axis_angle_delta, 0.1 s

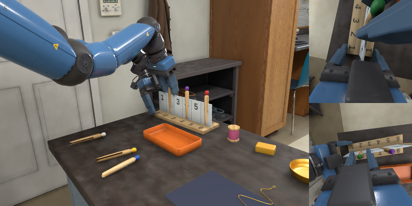R 721 55 104, 39 4 -92, 9 -100 0, 36. L 716 106 22, 5 -53 -85, -100 -9 0, 80. Base. Camera 201 -621 334, 53 79 -31, 82 -57 -5

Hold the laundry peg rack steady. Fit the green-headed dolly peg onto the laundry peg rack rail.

right position: -0.1 0.1 0.0; rotation: -0.04 0.07 1.00 0.5; gripper: 0.0
left position: 0.0 0.0 0.0; gripper: 6.8
base: 0.0 0.0 0.0
